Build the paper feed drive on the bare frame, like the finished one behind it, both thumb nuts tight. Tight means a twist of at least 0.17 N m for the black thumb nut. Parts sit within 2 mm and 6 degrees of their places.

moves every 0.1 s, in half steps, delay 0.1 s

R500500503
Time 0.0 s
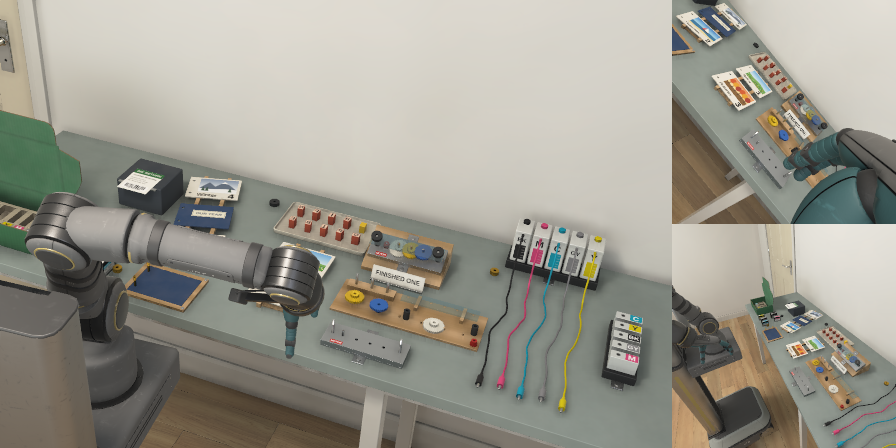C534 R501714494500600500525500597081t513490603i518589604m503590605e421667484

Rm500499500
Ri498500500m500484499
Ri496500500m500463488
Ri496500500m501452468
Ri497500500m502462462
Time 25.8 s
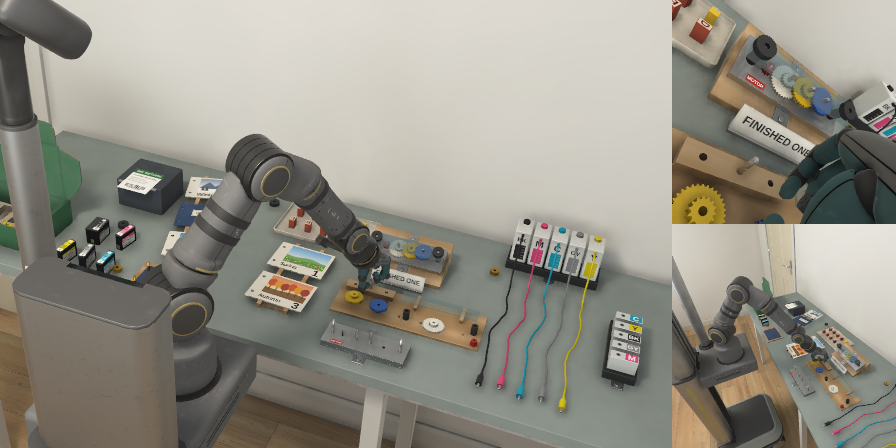C534 R538775602499600499571501570008t515525590i515554592m506537562e482672542

R501508546500496497500
hold
R500502510
R501500502500500500500
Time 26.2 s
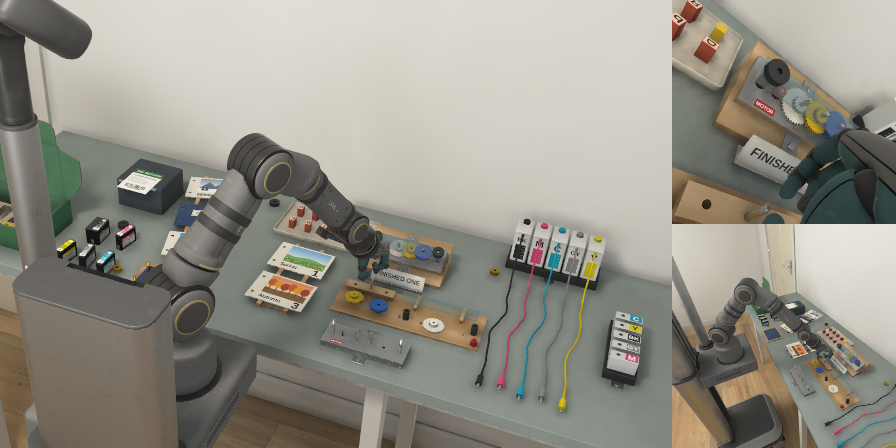C534 R538776610500600500570500572008t515525590i515554592m506537562e482675549

R500500500
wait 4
R500500497
hold
hold
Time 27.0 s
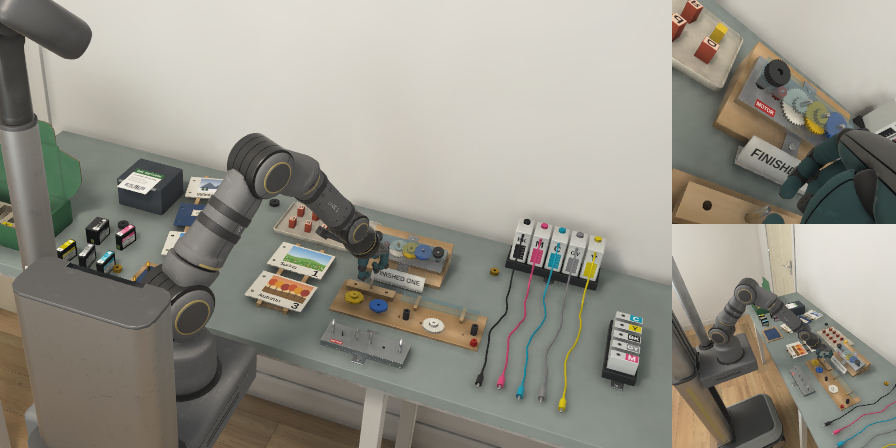C534 R538776609500600500570500572008t515525590i515554592m506537562e482675548

hold
R504514505
R508530509
R508538509
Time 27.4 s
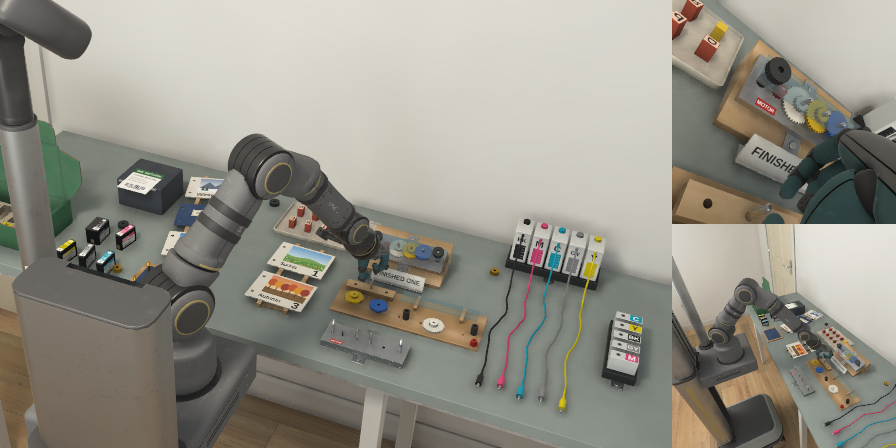C534 R539778610500600499570501572008t515525590i515554592m506537562e483677550

R504534505
R501520502
hold
hold
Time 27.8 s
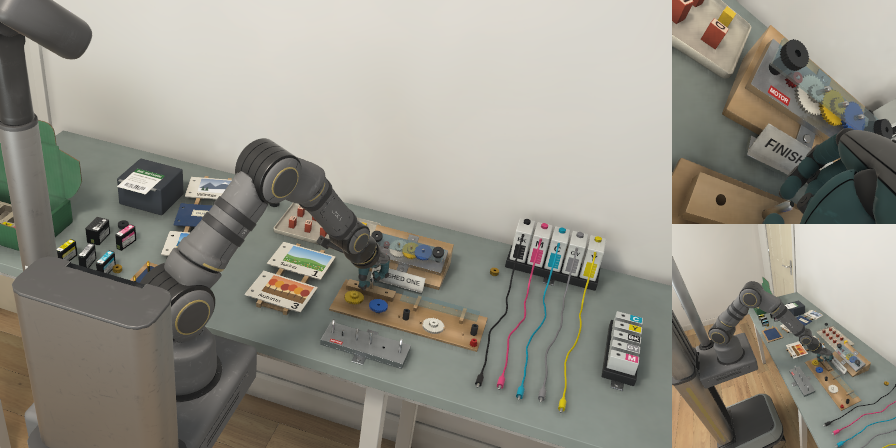C534 R539783611500600499570501572008t515525590i515554592m506537562e485679551

R500500500
hold
Rt500502500i500496499
Rt500504500i501494499
Rt500504500
Ri501495500
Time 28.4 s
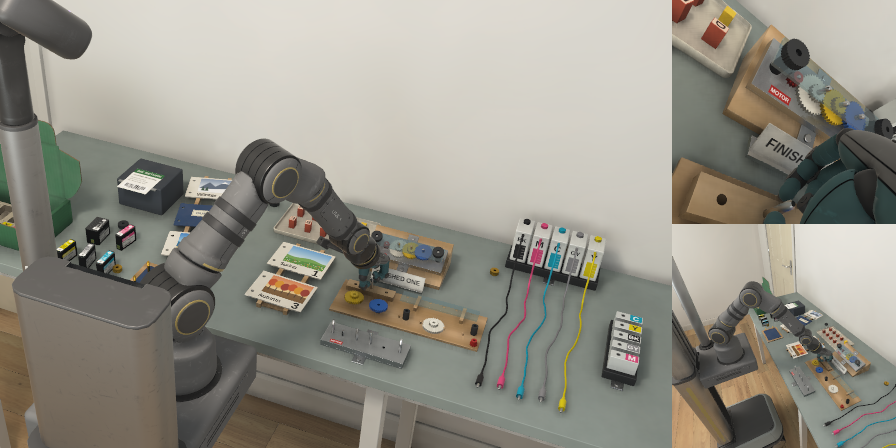C534 R539783611500600500570500572002t515528590i515549591m506537562e485679551

Rt500502500i500495500
Rt500502500
Rt500503500i501495500
Rt500500499i500499499
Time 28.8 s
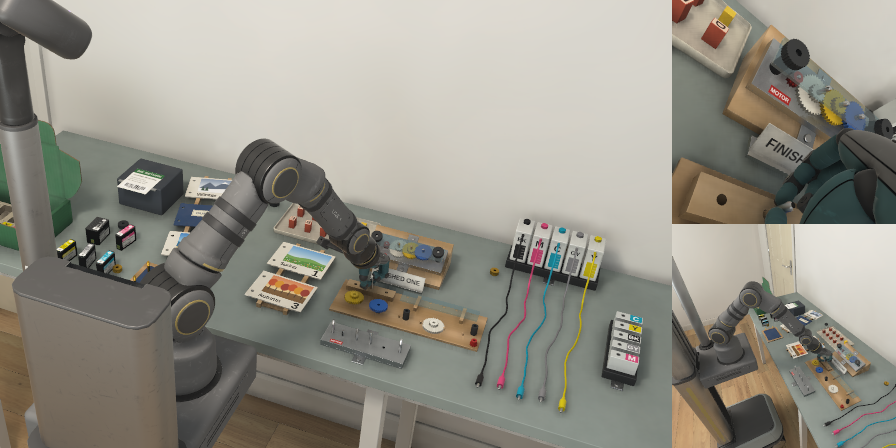C534 R539783611500600500570500572000t515530591i516545592m506537562e485679551

Rt500502498i500497498m500500498
Rt500503497i500497497m500500497
Rt501505498i501496498
Rm500500497
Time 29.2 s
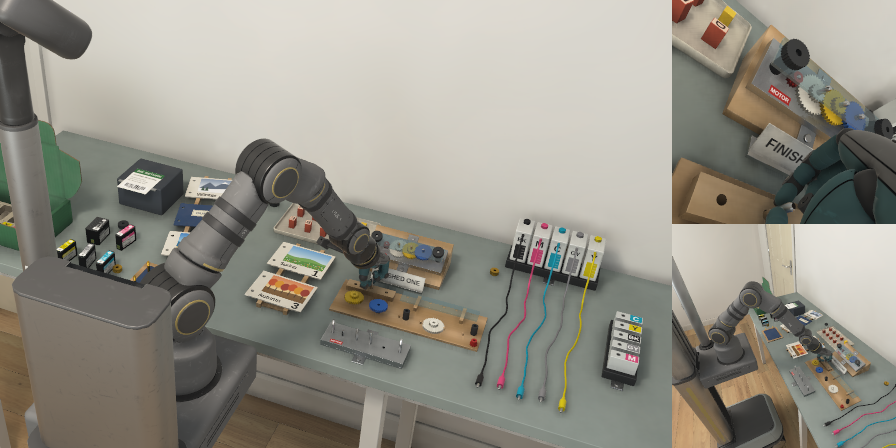C534 R539783611500600500570500572000t515530590i516545591m506537559e485679552

Rt500503499m500500497
Rt500502500i500497499
hold
hold
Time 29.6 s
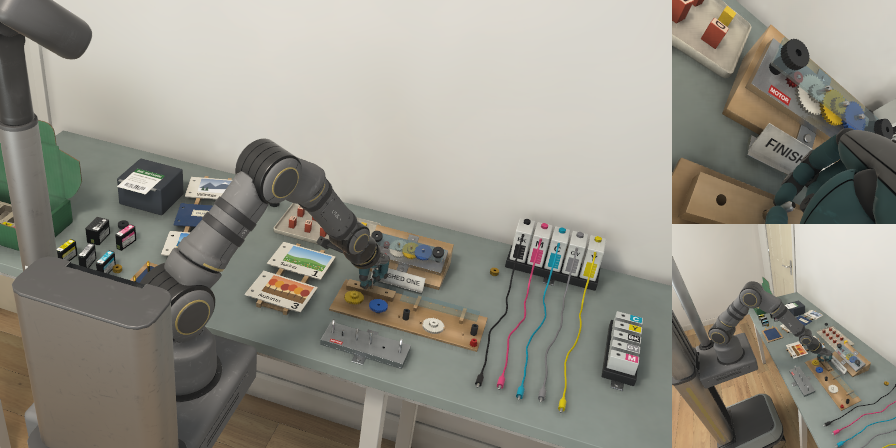C534 R539783611500600500570500572000t515530590i516545592m506537557e485679551

R500480500t500502499
R500460497
R502438483
R504432463
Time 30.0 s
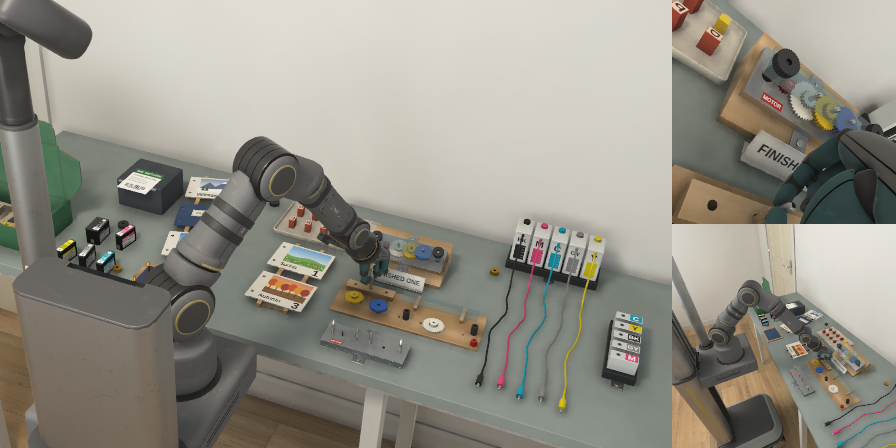C534 R539777610500600500570500572000t515530590i516545592m506537557e483676549

R509446431
R512468403
R514492383501500502500
R513504379
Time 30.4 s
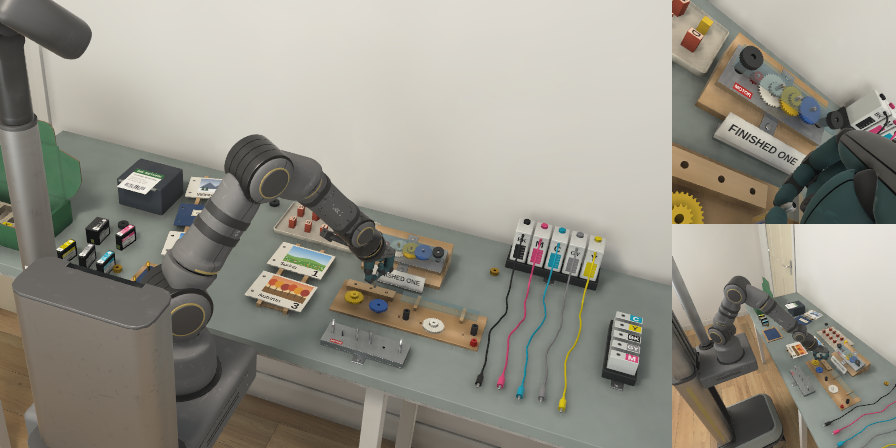C534 R541770597500600500570500572000t515530590i516545592m506537557e482671539

R514510381
R515512385t500503499
R514514396
R511518412i501497498
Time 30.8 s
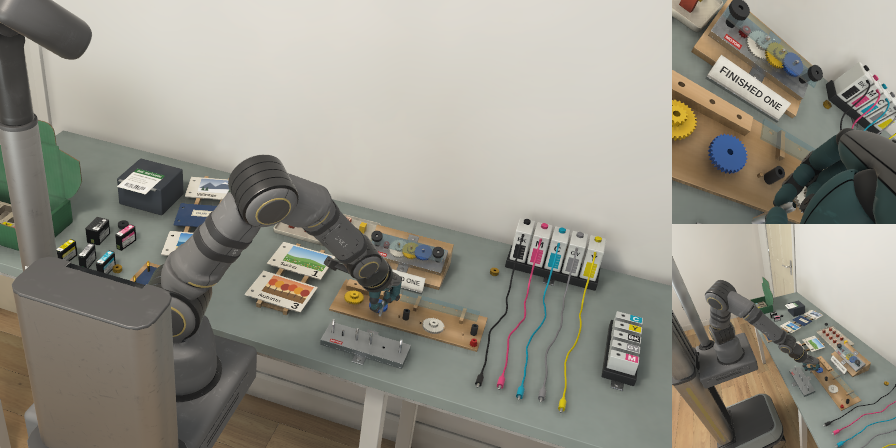C534 R543772574500600500570500572000t515530590i516545592m506537557e485670517

R507526438
R505530462
R503524482m500500499
Ri500496498
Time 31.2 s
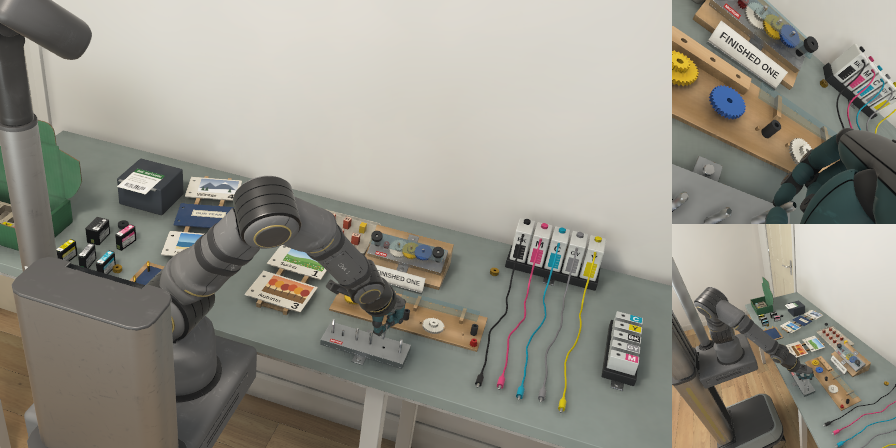C534 R544777565500600500570500572000t514530590i516544592m506537556e488673510

hold
Rt501504498
hold
Rm500501499
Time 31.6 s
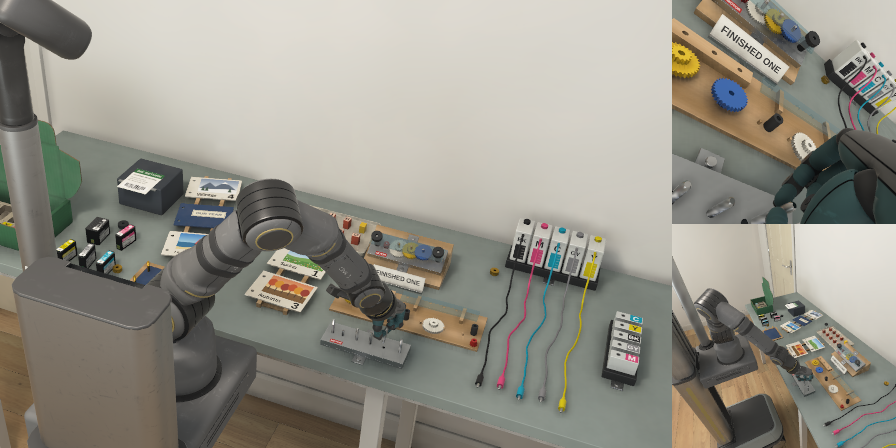C534 R544777565500600500570500572000t515530590i516544592m506537556e488673510

hold
R500502503
R500508503
R501512504m500500499
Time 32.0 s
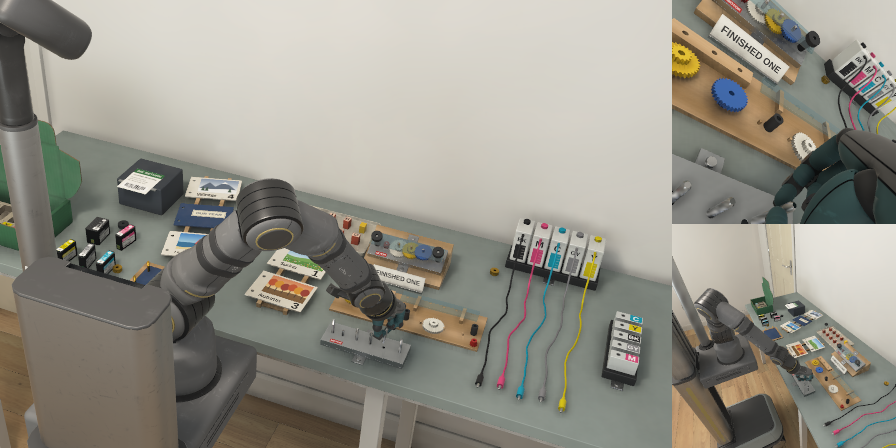C534 R544778565500600500570500572000t515530590i516544592m506538555e488673510

R503514503
R503512503i501495497
R501510502
R501508502t501505498
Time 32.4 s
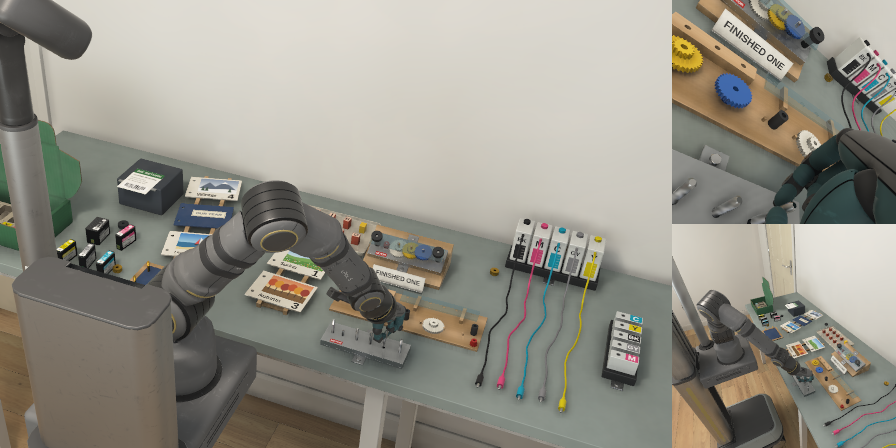C534 R544780566499600500570500572000t515530590i516544592m506538554e490674511

Rm500500499
R500504503
R498504501
hold
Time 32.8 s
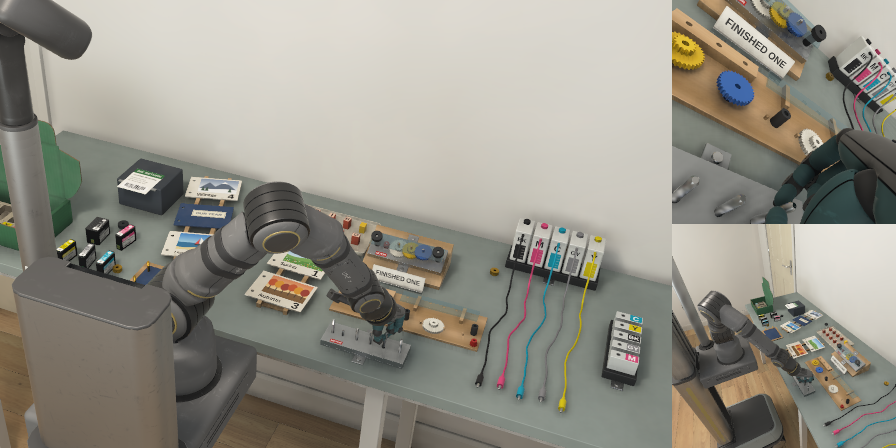C534 R544781566500600500570500572000t515530590i516544592m506538553e490675511

R500504500
Rt501504499i501496498
Rt501505498i501495497
R500498500
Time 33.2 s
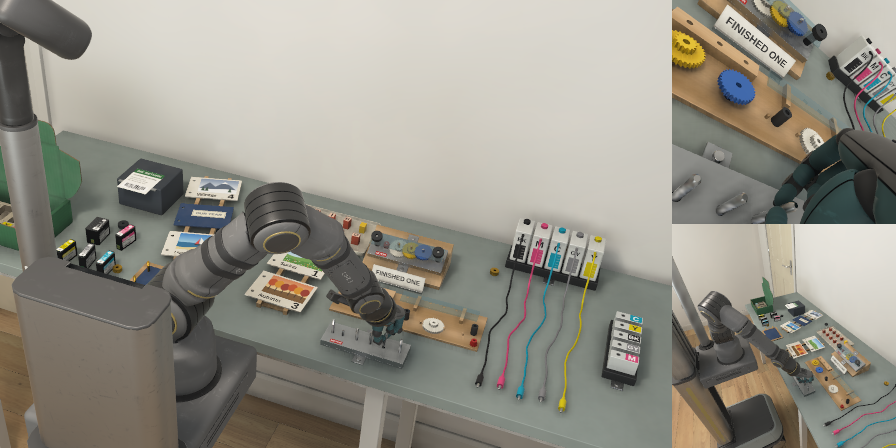C534 R545781566500600500570500572000t515530591i516544592m506538553e491675511

hold
hold
R500500503
hold
hold
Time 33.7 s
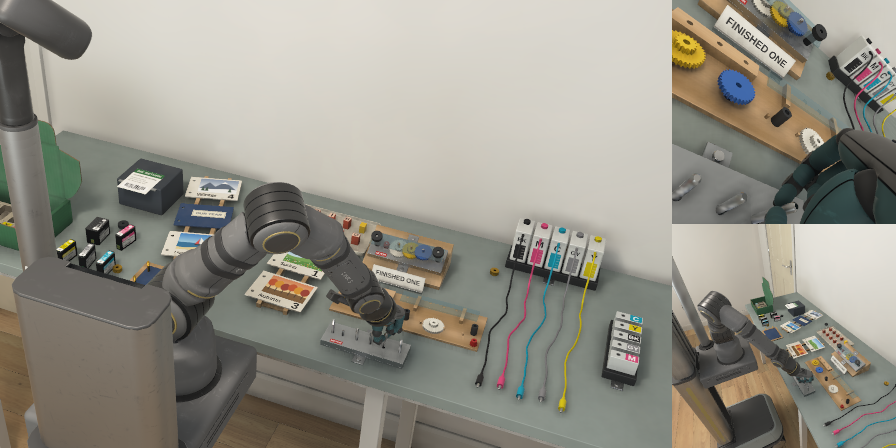C534 R544781566500600500570500572000t515530591i516544592m506538553e490675511

R500484500t501503499i501497498
R500472500t500502499m500500502
R500474500
Rm500499503
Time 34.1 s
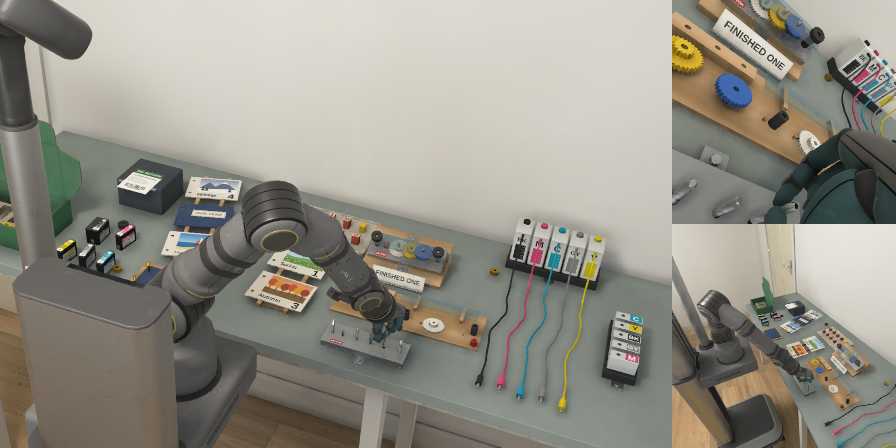C534 R544778566500600500570500572000t515530591i516544592m506538554e488673510

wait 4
R500500503
hold
hold
R501500502
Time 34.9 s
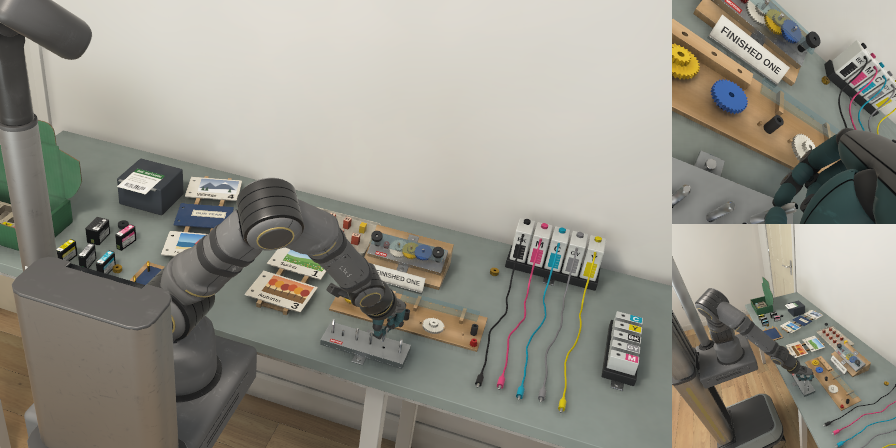C534 R544777566500600500570500572000t515530591i516544592m506537556e488673510

Rt501503499
hold
Rt501504499
R500502500
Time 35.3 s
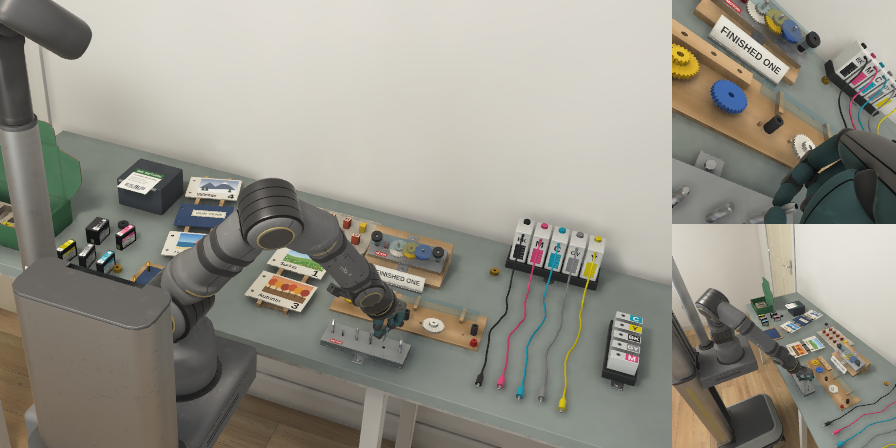C534 R544777566500600500570500572000t515530591i516544592m506537556e488673510

R500506500
R499510498m500501499
R499514498i500496498
R499514498t500504498
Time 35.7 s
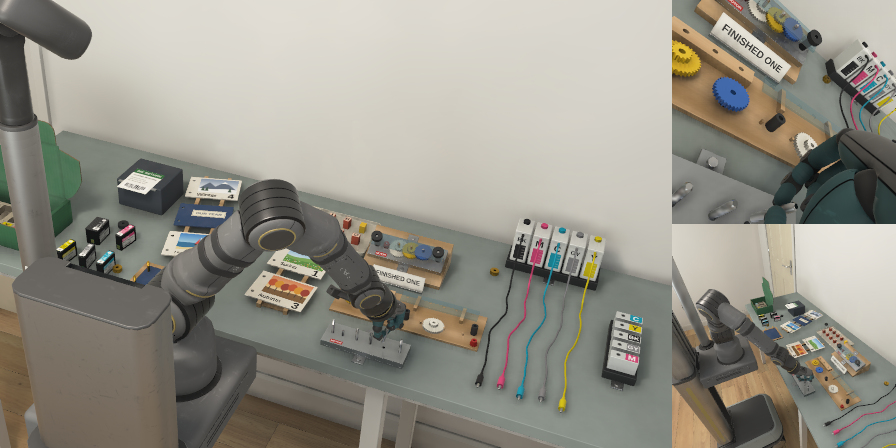C534 R544779566500600500570500572000t516530591i516544592m506537556e489673510

R500512500
R500508500
R500506500
R500504500
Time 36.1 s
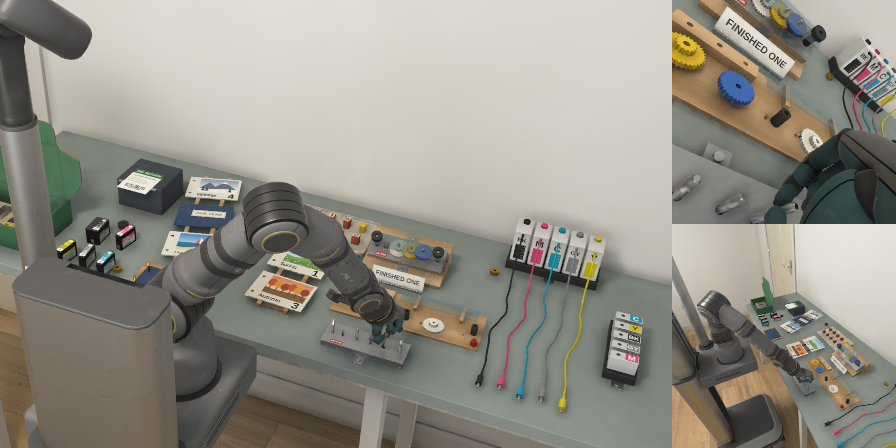C534 R544781565500600500570500572000t515530591i516545592m506538555e490674510

R501504502
R501504502
hold
R500498500m500500499
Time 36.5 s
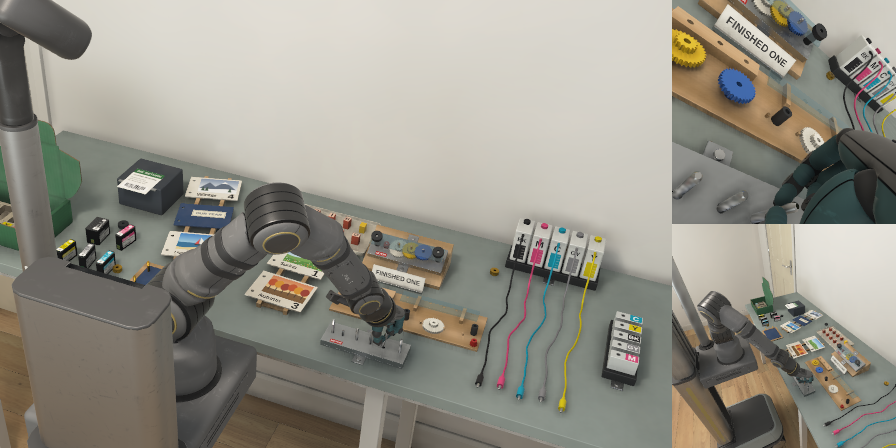C534 R544781565500600500570500572000t515530591i516545592m506538555e491675511

hold
Ri501495497
Rm500500499
R501500502
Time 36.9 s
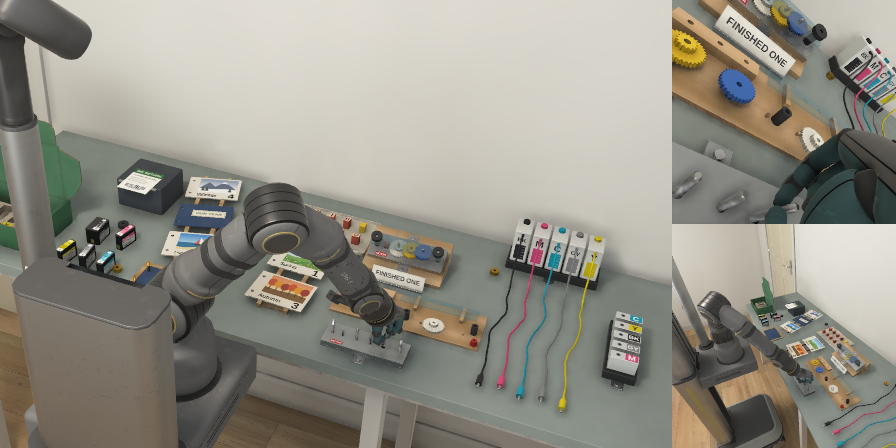C534 R544781565500600500570500572000t515530591i516544592m506538554e490675510

hold
R500496503t500502499i500497499
R500484503m499500502
R498476501
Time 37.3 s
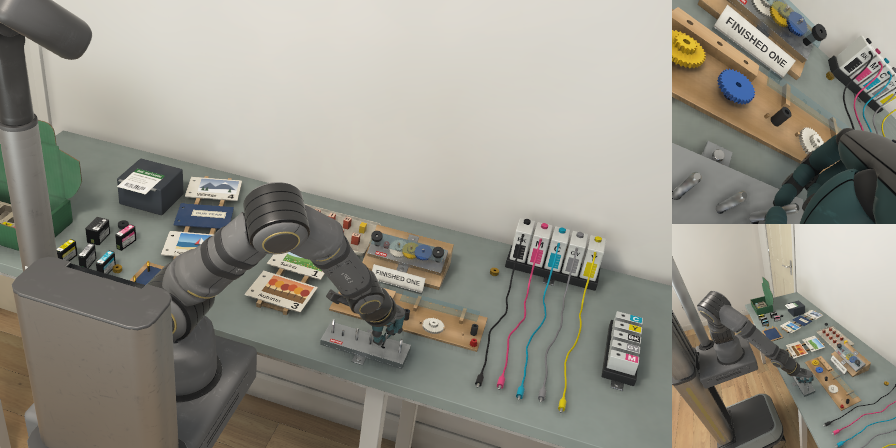C534 R544780565500600500570500572000t515530591i516544592m506538554e490674511

R500480500m500499503
hold
hold
hold
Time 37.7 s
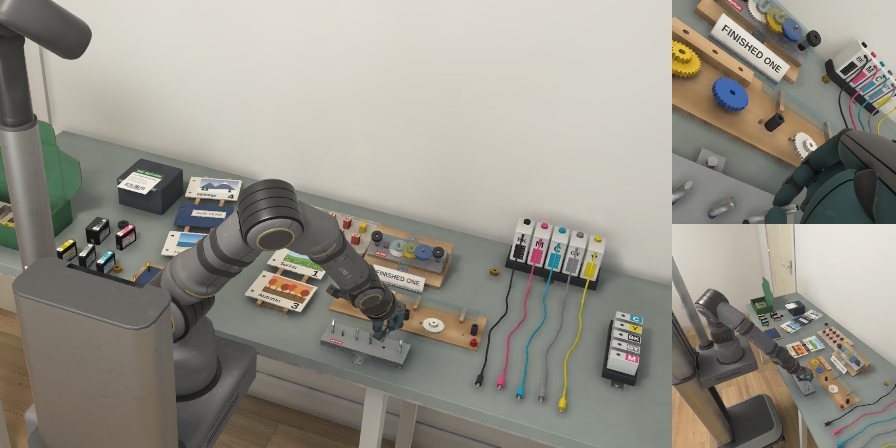C534 R544778565500600500570500572000t515530591i516544592m506536557e488673510

R500502503i501497498
R500506503
R500510503
R498512501t500503499
R498512501
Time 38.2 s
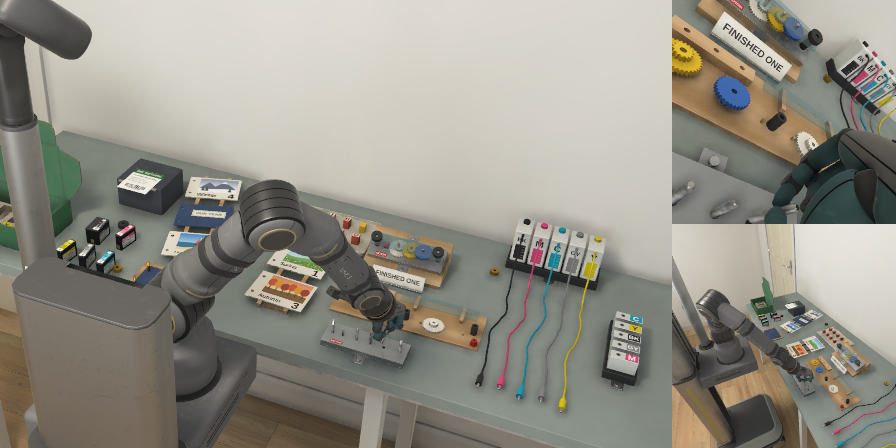C534 R544779566500600500570500572000t515530591i516544592m506537557e489674510

R498510501m500500499
hold
R501504502
R501504502
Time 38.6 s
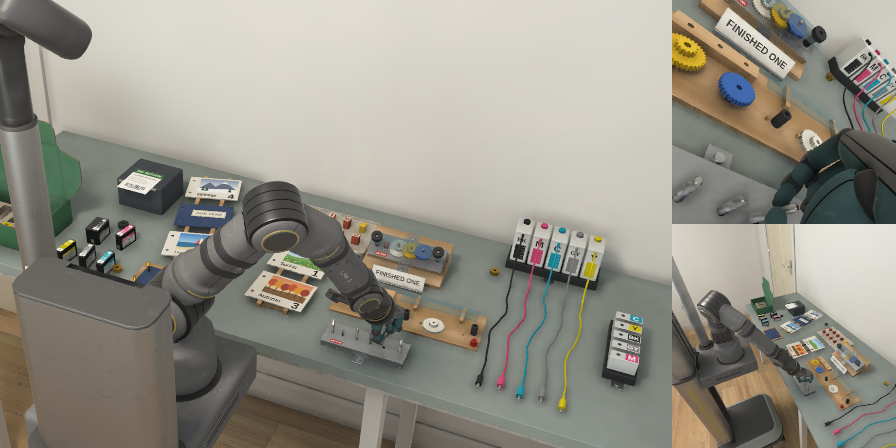C534 R544781566500600500570500572000t515530591i516544592m506537556e490674511

Rm500501499
R498504501t501504498
R498504501i500496497
hold
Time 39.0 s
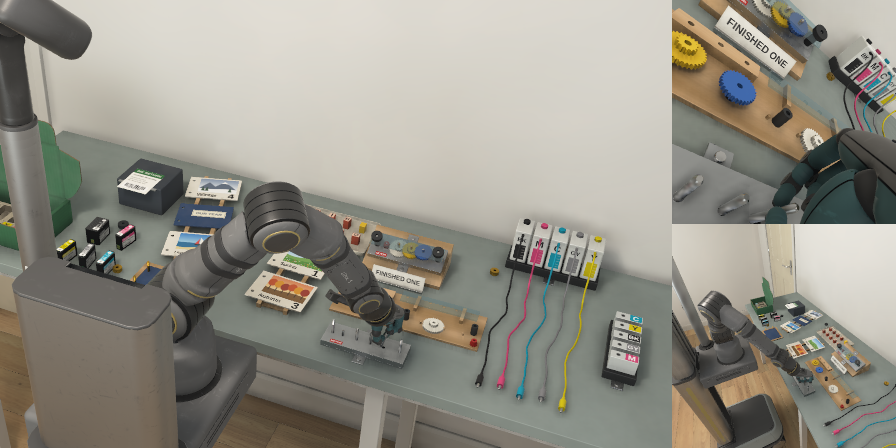C534 R544781566500600500570500572000t515530590i516544592m506537555e490675511

R501500502i500496498
Ri501496498
hold
hold
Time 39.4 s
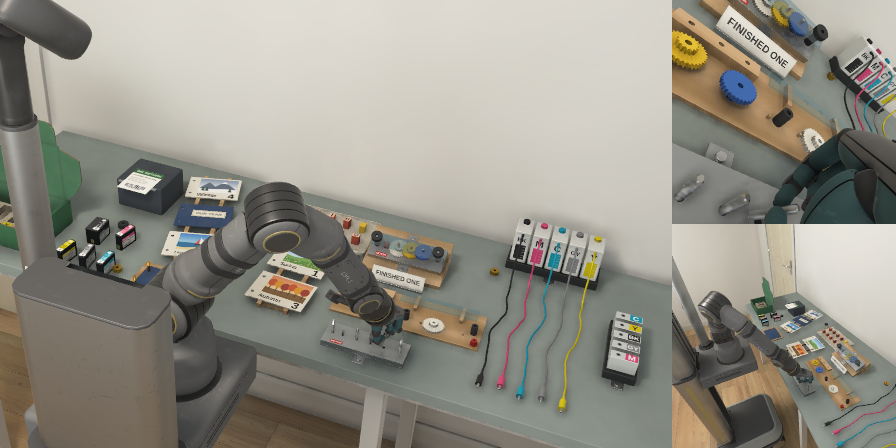C534 R544781566500600500570500572000t515530590i516544592m506538555e491675511

hold
hold
R500496500
R500484500t500503499i500497498m500500501
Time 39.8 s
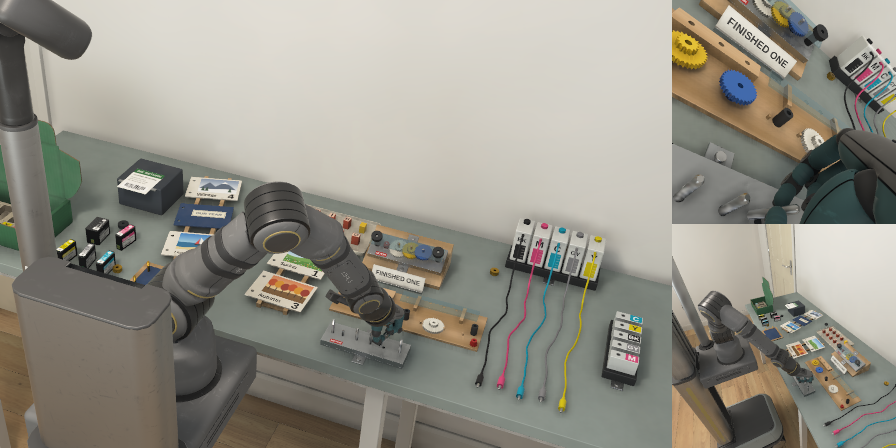C534 R544781566500600500570500572000t515530590i516544592m506538555e491675511

R501472502
R501474502m500499502
Rt501503499
hold
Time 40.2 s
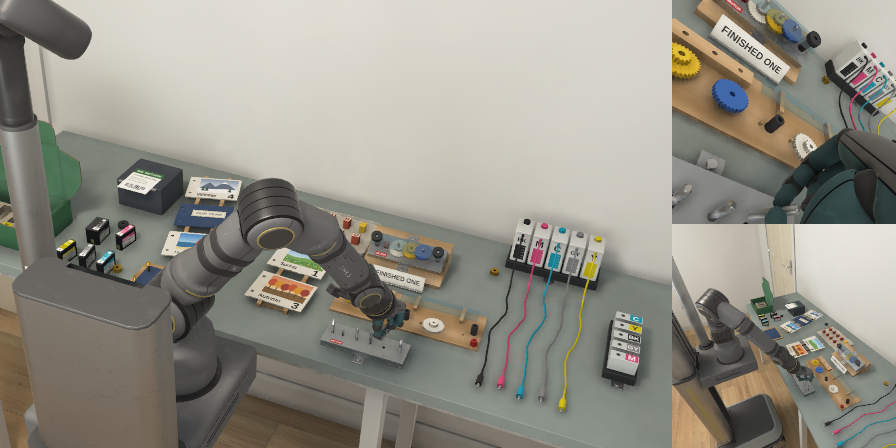C534 R544777566500600500570500572000t515530591i516544592m506537557e488673510

hold
R498502501493500495500
R500502503490500490500
R500502503485500484500
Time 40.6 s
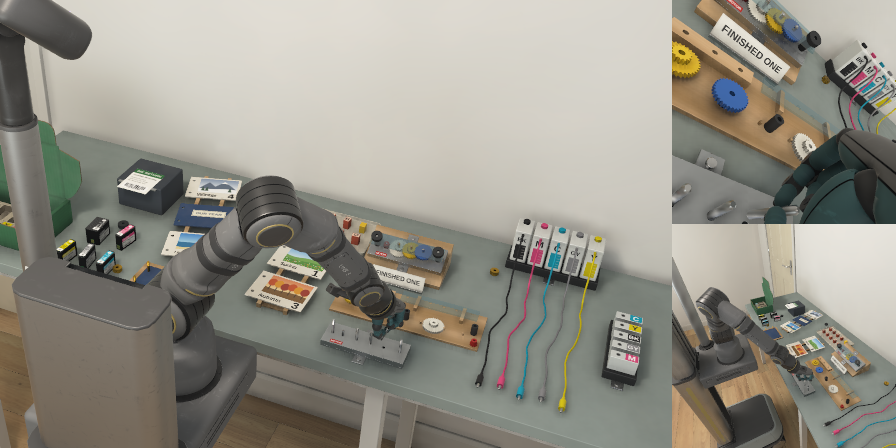C534 R544778566502600497570501572000t515530591i516544592m506536557e487672514

R500502503481500479500
R500502503480500478500
R500500503480500478500t500504499
R501500502483500483500
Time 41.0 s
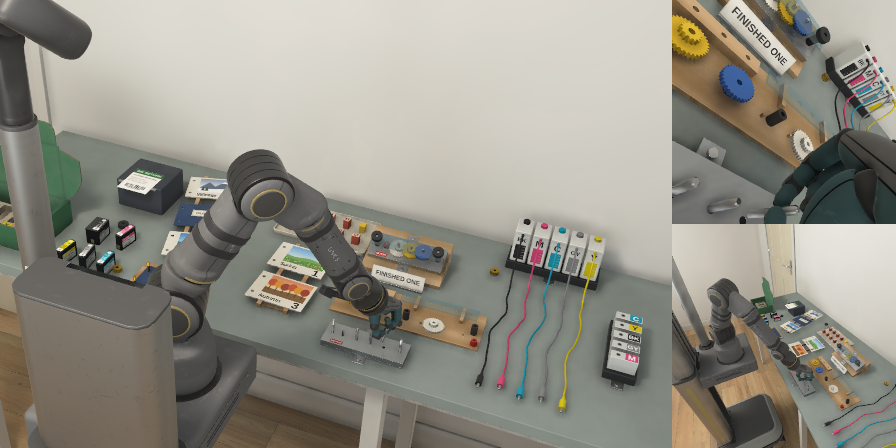C534 R544778566513598487570500572000t515530591i516544592m506536557e483669524

R501498502487500487500m500501499
R501500502492500493500
R500500500495500497500
R500500500
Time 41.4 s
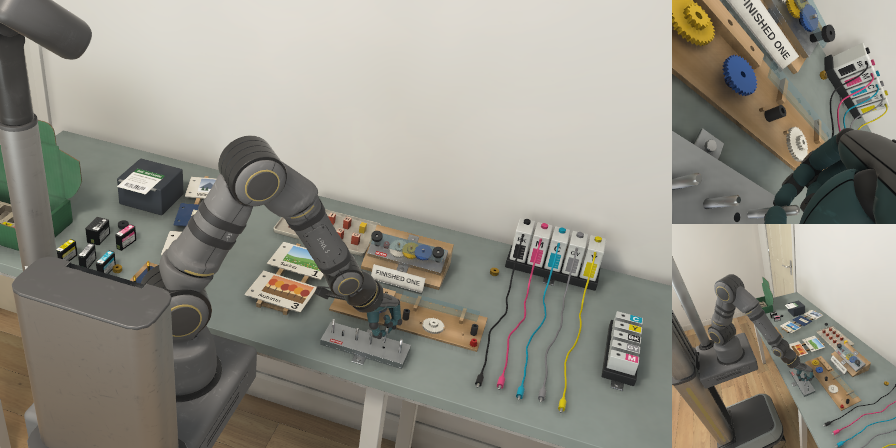C534 R545778566520596480570500572000t515530591i516544592m506537556e479668533

hold
hold
hold
R501504502499500498500
R500510503497500497500
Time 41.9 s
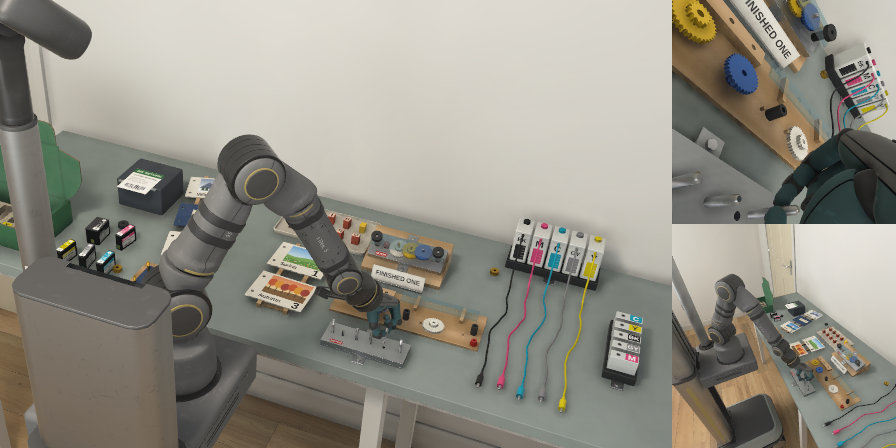C534 R545778565520596480570500572000t515530591i516544592m506537556e479668533

R500512503
R498510501
R500508500499500498500
R502506499
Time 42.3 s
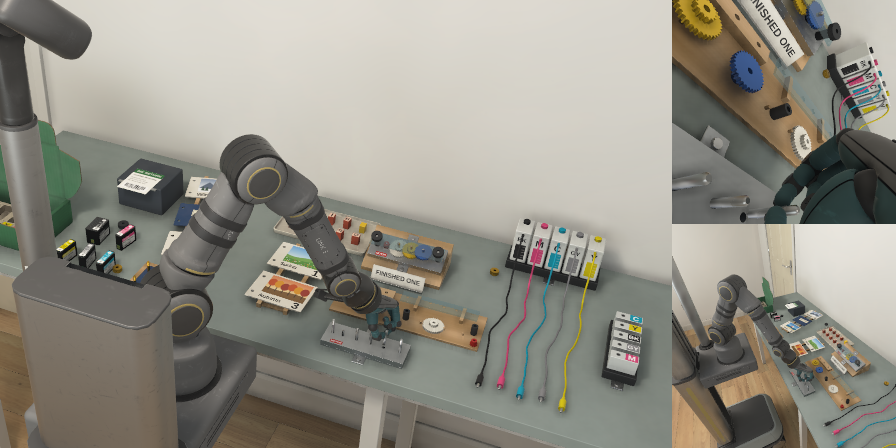C534 R545780566522595479570500572000t515530591i516544592m506537556e480669535

hold
R500504500
hold
R500504500
